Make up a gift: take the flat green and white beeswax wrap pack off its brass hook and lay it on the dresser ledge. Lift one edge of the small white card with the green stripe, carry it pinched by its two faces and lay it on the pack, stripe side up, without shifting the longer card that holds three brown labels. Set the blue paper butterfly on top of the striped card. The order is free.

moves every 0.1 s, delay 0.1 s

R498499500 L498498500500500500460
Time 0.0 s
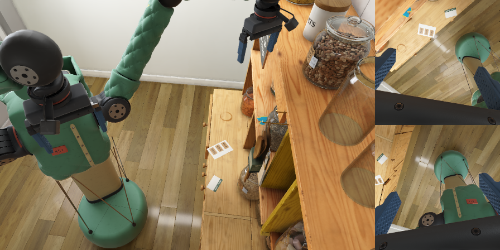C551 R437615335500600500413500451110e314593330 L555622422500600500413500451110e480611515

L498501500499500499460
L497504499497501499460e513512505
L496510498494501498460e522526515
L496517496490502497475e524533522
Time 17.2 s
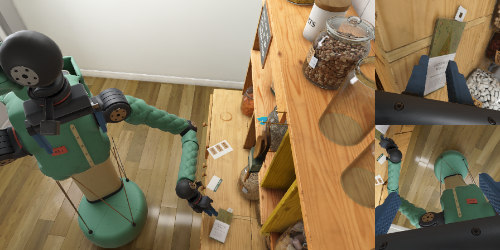C551 R437616335500600500413500451110e315593331 L534806364565571474566429474025e496810496

L514497547500491497500e474507530
L514499549499491497500e465513529
L515500551499490496500e464511530
L515501551499490496500e472501532
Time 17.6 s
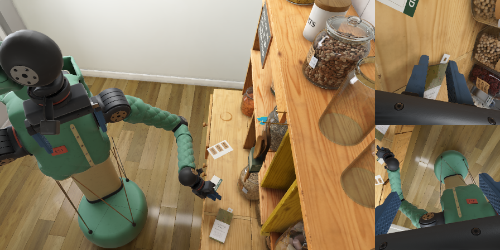C551 R437616335500600500413500451110e315593330 L540806385571568482566427483025e482814511

L513499544500491496500e474501526
L511500539500492497500e465513512
L508499529500494498500e471514506
R497499500 L505499518500497498500e486505505
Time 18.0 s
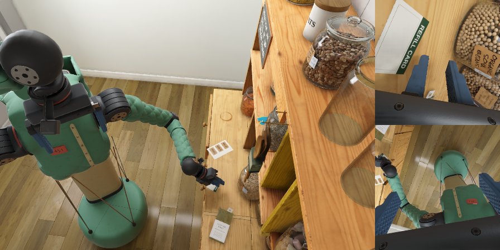C551 R437616335500600500413500451110e315593330 L546806402575565490565424491025e468817519

L502498508e497500503
Le501500499
hold
hold
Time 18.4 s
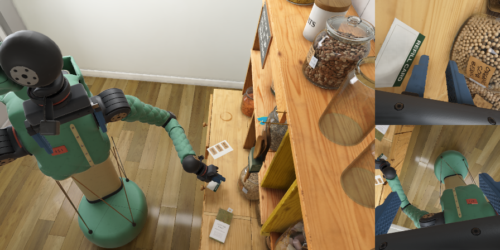C551 R437616335500600500413500451110e315593330 L546806404576564490564423491025e467817520

L498500500
L498503500
L497506501500499500500
L497508501
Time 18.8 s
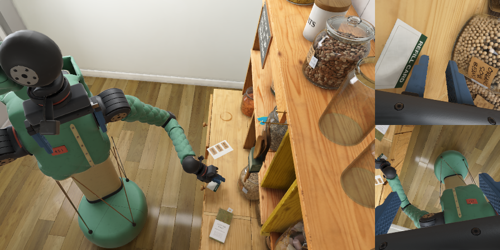C551 R437616335500600500413500451110e315593330 L546808404576564491564423492025e466818520

L498508500e498500501
L498506500
L499503500
L499501500
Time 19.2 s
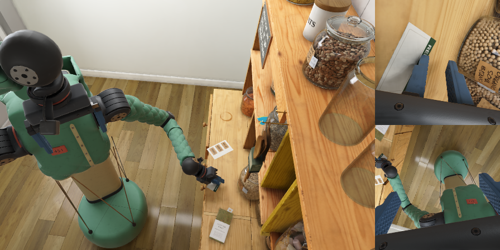C551 R437616335500600500413500451110e315593330 L546811404576564491564423492025e464818521

L497502499
L496501496
L493501493
L490502490e502505491
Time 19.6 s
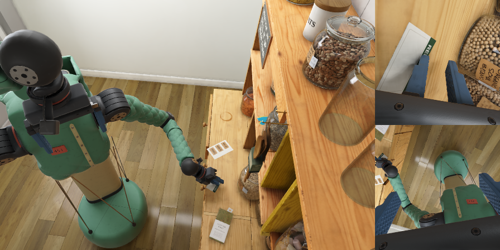C551 R437616335500600500413500451110e315593330 L544811402576564491563423492025e464819519

L488502488e503505490
L488502487e502507488
L487502486e502508486
L487502487e501507486
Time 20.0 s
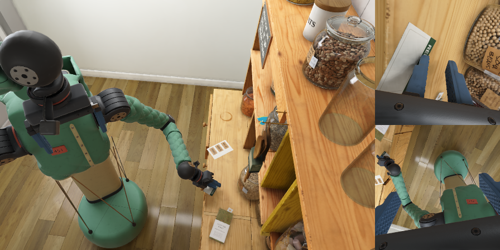C551 R437616335500600500413500451110e315593330 L539811397577564491563423492024e465821515

L488502487e501507487
L489502488
L491502491e494510487
L494502495e489511488
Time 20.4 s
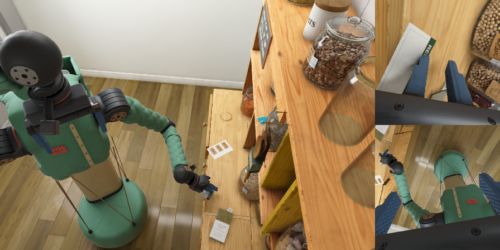C551 R437616335500600500413500451110e315593330 L535811392577564491563423492024e465824510

L496502497e492508492
hold
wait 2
L499500500
L498498500
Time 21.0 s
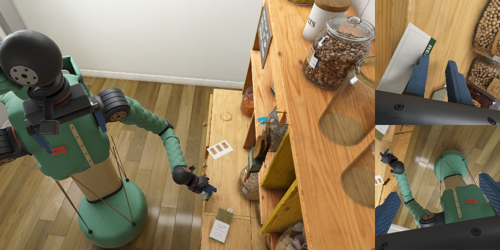C551 R437616335500600500413500451110e315593330 L535811392576564491563423492025e463826508

L494495501499500498500
L488493503499500495500
L480493505499500492500e482504508
L474494506498500489500e463512505
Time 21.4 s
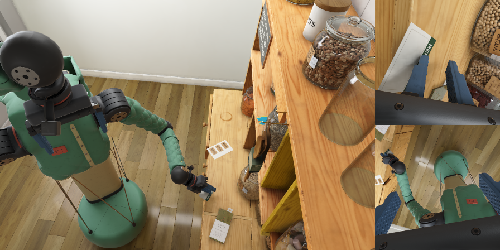C551 R438616335499600500413500451110e315593330 L532810392579560491560420493025e458826510

L471495507498500488500e460510508
L472497506499500488500
L477503505499500490500
L484510504499500493500
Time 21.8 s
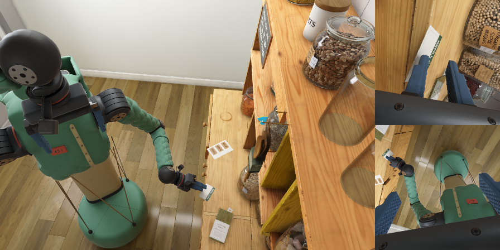C551 R437615335500600500413500451110e315593330 L520809395588546489545411494025e443828516

L493513502500500495500e477504503
L502513500500500498500e474509494
L508509499e485507492
L512503499e502503494
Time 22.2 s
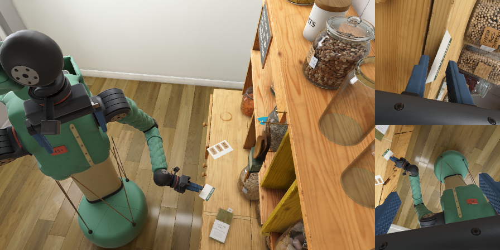C551 R437616335499600500413500451110e315593330 L518815395591541489540409495025e434830516

L513499499
L512497499
L507494499
L503492499500500501500
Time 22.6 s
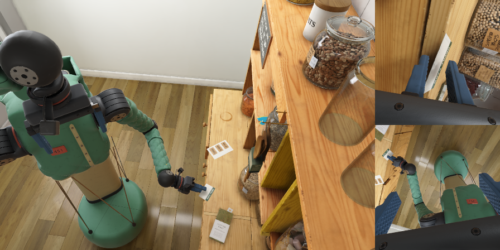C551 R437616335500600500413500451110e315593330 L524815395591541489540409495025e437831514

L501490500500500503500
L501489500501500506500e513502492
L501491500501500506500e514501491
L500495500501500505500
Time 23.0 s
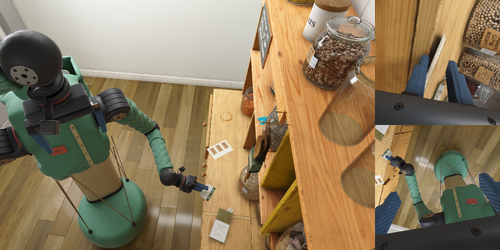C551 R437615335500600500413500451110e315593330 L525811394588546489546411494025e441831511

hold
L499497501500500501500
hold
hold
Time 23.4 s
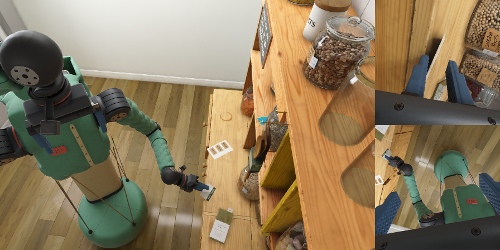C551 R437616335500600500413500451110e315593330 L526810395586550490549413494025e442831511

L499499500500500500474
L499499500
hold
hold
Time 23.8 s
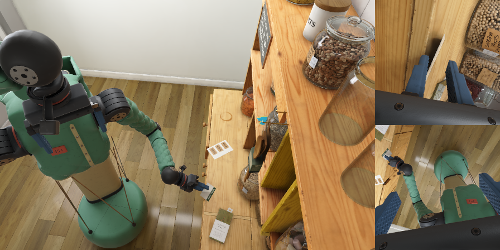C551 R437616335500600500413500451110e315593330 L526811394586550490550413494025e442831510

hold
hold
hold
L499496499
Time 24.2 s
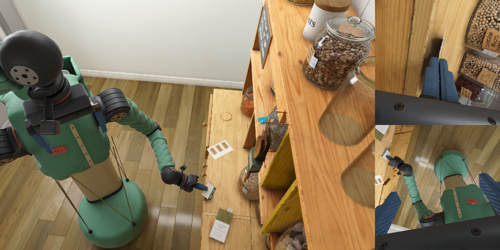C551 R437616335500600500413500451110e315593330 L526811394586550490550413494000e442831510

L500493498
L500489497
L500487496e511502491
L500488497
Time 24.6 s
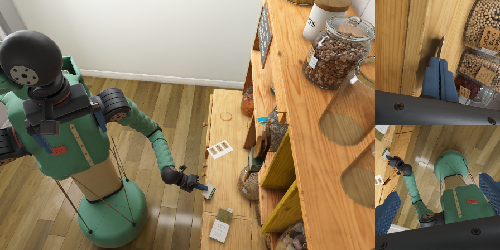C551 R437616335500600500413500451110e315593330 L526808393586550490550413494000e444832508

L500491498
hold
L499497500
hold
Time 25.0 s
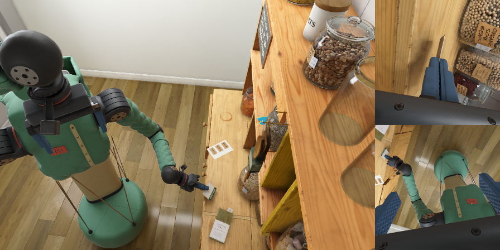C551 R437616335500600500413500451110e315593331 L526805392586550490550413494000e446832506

hold
L501499494
L503498487
L507497476500499500500e515508469
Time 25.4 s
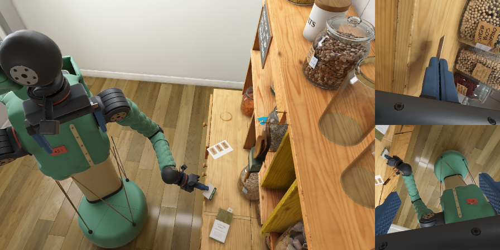C551 R437615335500600500413500451110e315593330 L527805390586550490550413494000e447834503

L510496465500498500500e520509456
L513496457500497500500e521510446
L514496453500497500500e521509442
L514496452500498500500e519506442
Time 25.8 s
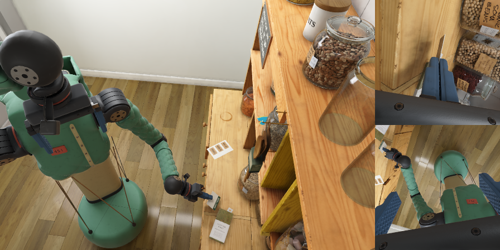C551 R437616335500600500413500451110e315593330 L532804374586550493550413495000e455837481

L513496454499498500500e516503445
L511498460499498500500e513501453
L509501468e509500464
L505504480500499500500e504500479
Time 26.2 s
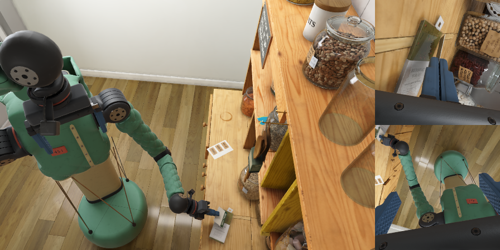C551 R437616335500600500413500451110e315593331 L539804355586550496550413497000e461838462

L502506491
L500505498
L499504500
hold
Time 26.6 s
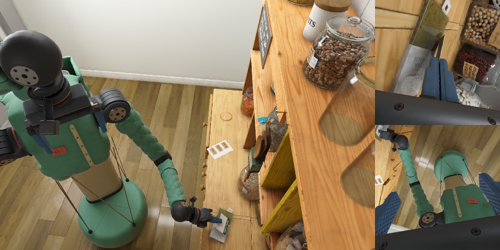C551 R437616335500600500413500451110e315593331 L540807351586550496550414498000e460839460

hold
hold
L499498500
L499498501500500500512
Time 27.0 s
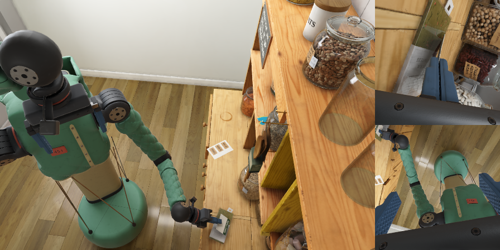C551 R437616335500600500413500451110e315593331 L540808351586550496550414498000e460839460

L497499501500500501500
L496500501500500504500
L494501500500500508500
L491502500500500511500
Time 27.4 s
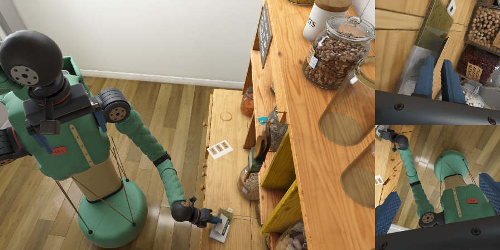C551 R437616335500600500413500451110e315593331 L539808351583556496556417498012e459839458

L488503500501500514500e496502482
L487502501501500514500e498501481
L488498502501500512500
L489493502500500508500
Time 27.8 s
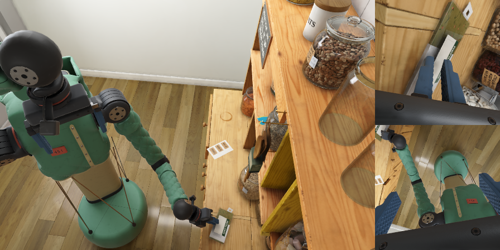C551 R437616335500600500413500451110e315593331 L534810352570571497571430497012e457840451

L492486502500500505500
L494483503
L497486502
L498489502e507497495
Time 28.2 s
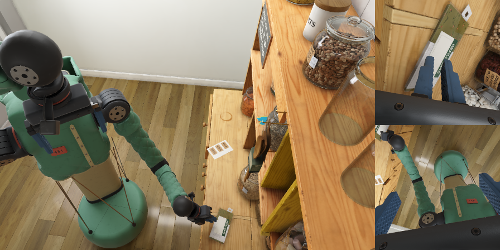C551 R437616335500600500413500451110e315593331 L532804352567574497574433496012e457840447

L499493501
hold
hold
hold
L500492503500502500540
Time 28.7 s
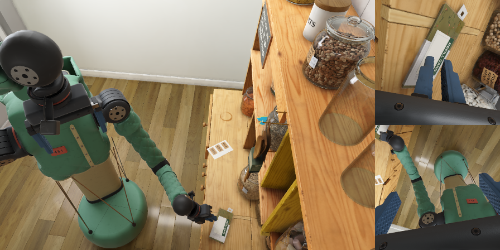C551 R437616335500600500413500451110e315593331 L532803353567574497574433496012e458839446

L502485507501505500540
L504476512502510499540
L506468517502513499529e524491514
L508461521503516499500e530487517
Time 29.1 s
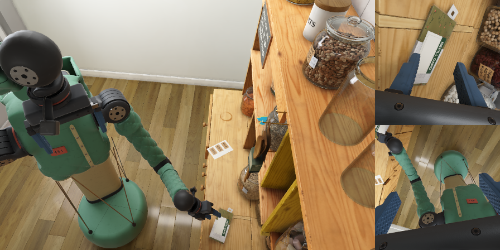C551 R437616335500600500413500451110e315593331 L533796356567574491573433487065e465837451

L509457524503518498500e533485518
L509457524504517498500e533484518
L510456525505517497500e534482518
L511455527505517496500e533480520
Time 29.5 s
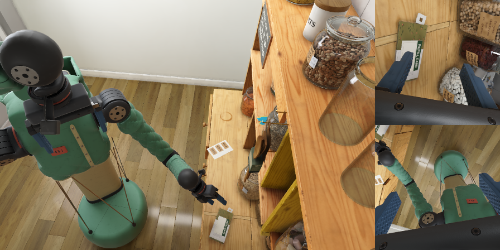C551 R437615335500600500413500451110e315593331 L538777367565573478565432465066e479830460

L512456529505517495500e531480522
L513455531506517494500e531477524
L512458531506516493500e529477525
L513459532507515493500e528475527
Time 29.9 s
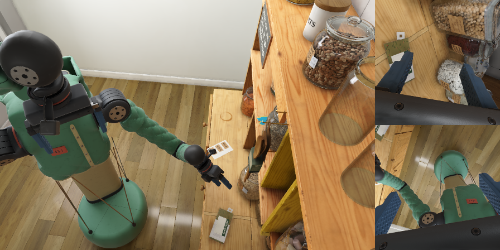C551 R437616335500600500413500451110e315593331 L544759379563570467547432444066e493820471

L514460533508514492500e526474527
L515460535509513491500e524473529
L515462536510512491500e521474531
L515464537510511491500e518471535
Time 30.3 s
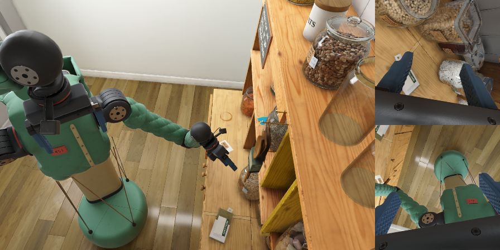C551 R437616335500600500413500451110e314593331 L551742394564567462525435428066e503808484

L516465538511511490500e517462551
L516467538512510490500e514462551
L516469538513508490500
L516473538514506490500
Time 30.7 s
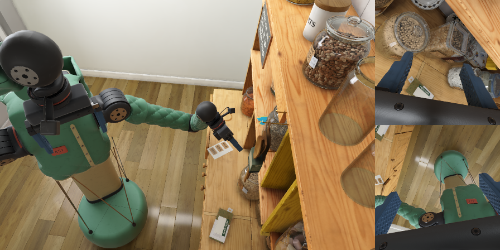C551 R437615335500600500413500451110e314593330 L558728411567564463503447415066e509794503

L517475538515506490500
L517477537515505491500
L517479538515504491500
L516481538516503491500
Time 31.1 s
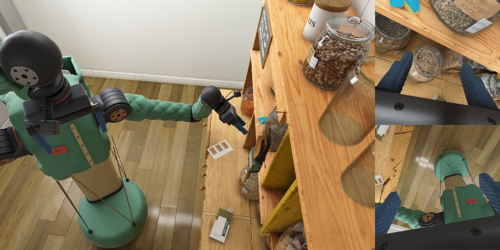C551 R437616335500600500413500451110e314593330 L567717428573561471489468406066e509786513

L515483536516502492500
L517487531515501493500e497485521
L521491526513500495500e497486519
L526496516509500496500
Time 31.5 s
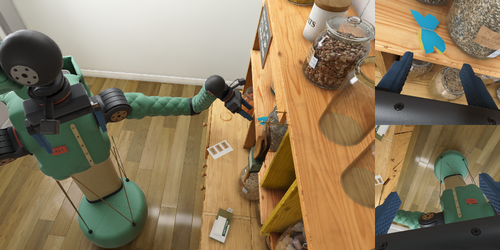C551 R437616335500600500413500451110e314593330 L575712442579558482483493402066e508780522

L530501506505500498500
L531503499502499499500
L528504496
L519503497500500499500
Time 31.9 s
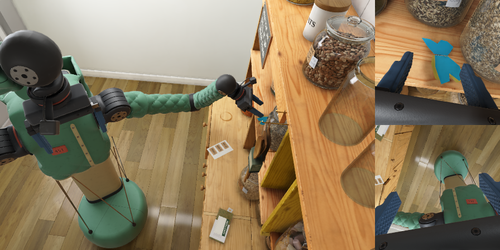C551 R437616335500600500413500451110e314593330 L589713444581558487484500401066e509778523

L511500499
L504498500
hold
L498498500
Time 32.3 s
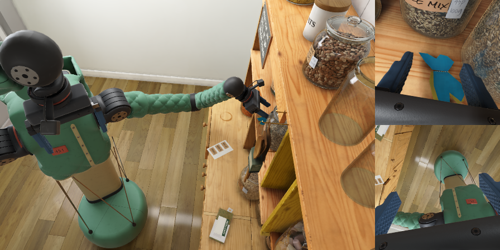C551 R437615335500600500413500451110e314593330 L594714444581557487484500401066e510777522

hold
hold
L500500500
L502501500
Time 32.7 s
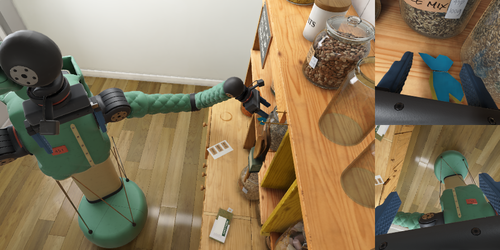C551 R437616335500600500413500451110e314593330 L594714444581557486484500401066e510778522

L504503500e499498503
L506505499
L507506499
L507506500
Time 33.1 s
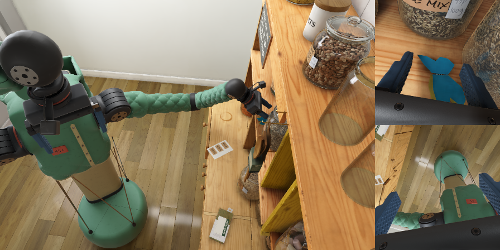C551 R437616335500600500413500451110e314593330 L597717443581557486484500401066e509778523

L505505500
L504504499
L502502500
L500500501
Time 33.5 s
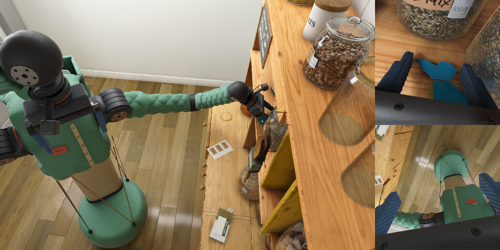C551 R437616335500600500413500451110e314593330 L600720443581557486484500401066e508779523

hold
hold
L498498500500500500497
L499498500500500500496
hold
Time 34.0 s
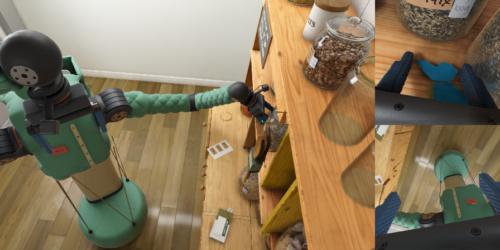C551 R437616335500600500413500451110e314593330 L600720443581557486484500401063e508779523

L498498501500500500497
hold
L498498500500500500497
hold
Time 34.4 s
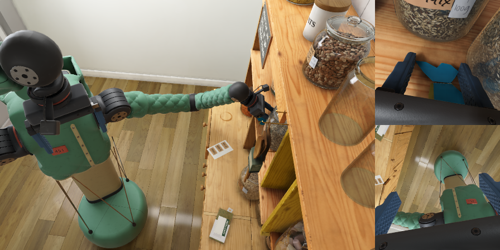C551 R437616335500600500413500451110e314593330 L600720443581557487484500401059e508779523

hold
L498497501500500500496
L497496501500500500509
L496495501
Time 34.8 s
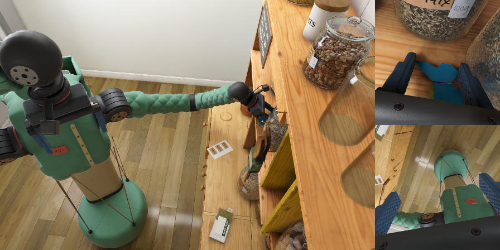C551 R437616335500600500413500451110e314593330 L600720443581558487484500401059e509778523

L492493502
L487491502
L484489502
L483488502
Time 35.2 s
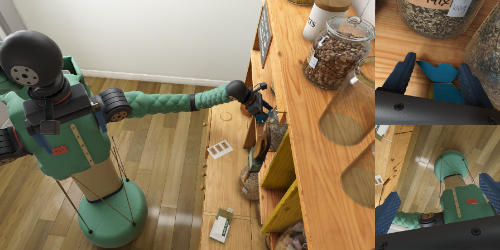C551 R437616335500600500413500451110e314593330 L596717443581557487484500401059e509778523

L485490502
L490494502
L494496501
hold
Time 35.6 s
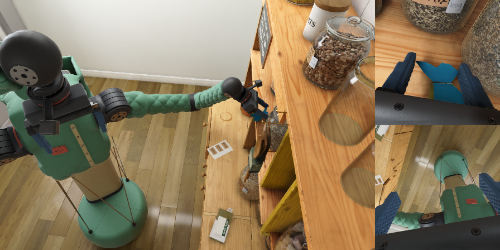C551 R437616335500600500413500451110e314593330 L592714444581557487484500401059e509778523

hold
hold
L492498500
L484497499
L473496498e497502503
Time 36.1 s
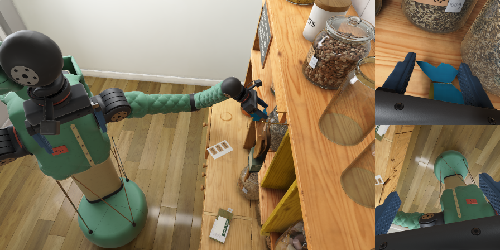C551 R437616335500600500413500451110e314593330 L590714444581557487484500401059e509779523

L464498495e496503503
L463504490500501500500e495506501
L466510483e495507500
L476520475500501500500e495507500
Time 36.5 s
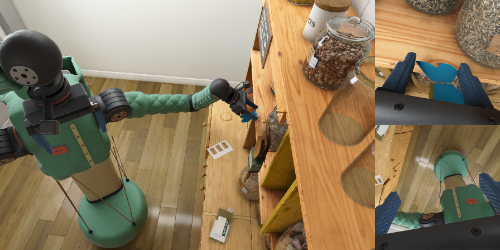C551 R437615335500600500413500451110e314593330 L575716440581557486483500401059e506781523

L484528469500502500500e495507500
L488532466500503500500e495507499
L490533465500503500500e497505498
L490535463500503500500e498504498
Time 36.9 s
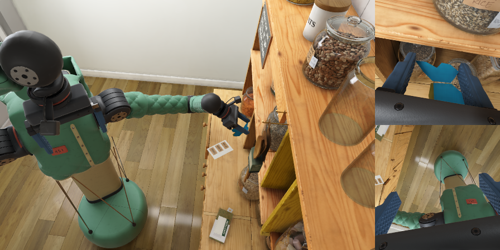C551 R438616335500600500413500451110e314593330 L569729426581557484480500402059e505784523

L490534463499503500500e500503497
L489534463499503501500e502501495
L490534464e504501494
L490534464500503500500e505500492
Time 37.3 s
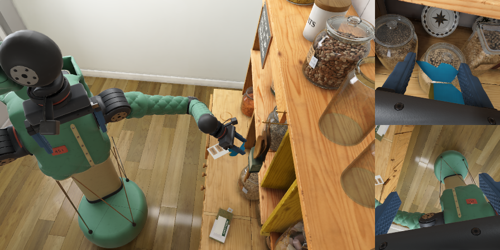C551 R437615335500600500413500451110e314593330 L565745409580557481477500403059e505784521

L490534464500503500500e507501491
L490535463500503500500
L491533464500503500500
L490534464499503500500
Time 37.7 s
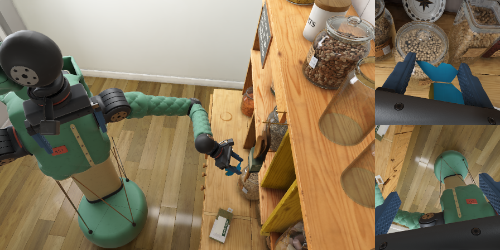C551 R437616335500600500413500451110e314593330 L562761393579557478473500404059e509785516

L490533465499503500500e506508480
L490534464e506510477
L490534463500502500500
L490534463500503500500
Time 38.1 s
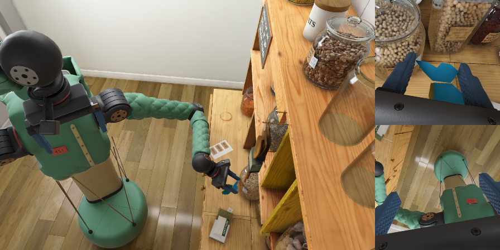C551 R437615335500600500413500451110e314593330 L558777377578557476471500404059e510790506

L490534464500503500500
L490535464500503500500
L490534464500503500500e493522470
L491531468e493519473
